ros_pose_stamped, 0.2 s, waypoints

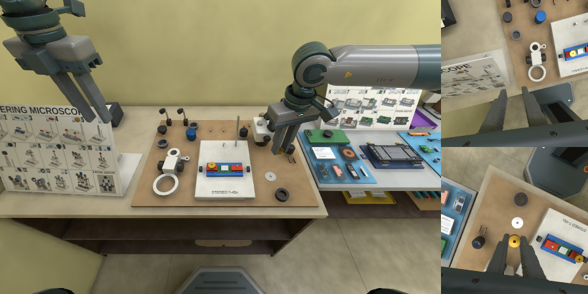R 493 -186 152, 1 -1 -100, -28 96 -1, 23. L 467 297 300, 0 0 -100, -11 -99 0, 32. Base. Head 0 48. Camera 134 0 560, 67 0 -74, 0 -100 0
right_pose: {position: {x: 0.4932, y: -0.1863, z: 0.1522}, orientation: {x: -0.142, y: 0.990, z: -0.005, w: 0.002}}
right_gripper: {position: 0.0233}
left_pose: {position: {x: 0.4672, y: 0.2970, z: 0.3001}, orientation: {x: 0.999, y: -0.054, z: 0.000, w: 0.000}}
left_gripper: {position: 0.0324}
base: {forward: 0.0000, left: 0.0000, turn_left: 0.000}
head: {pan: 0.001, tilt: 0.835}

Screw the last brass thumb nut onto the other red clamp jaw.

right_pose: {position: {x: 0.4808, y: -0.1224, z: 0.1393}, orientation: {x: -0.254, y: 0.967, z: 0.001, w: -0.002}}
right_gripper: {position: 0.0144}
left_pose: {position: {x: 0.4672, y: 0.2968, z: 0.3001}, orientation: {x: 0.999, y: -0.054, z: 0.001, w: 0.001}}
base: {forward: 0.0001, left: -0.0001, turn_left: 0.000}
head: {pan: -0.002, tilt: 0.834}
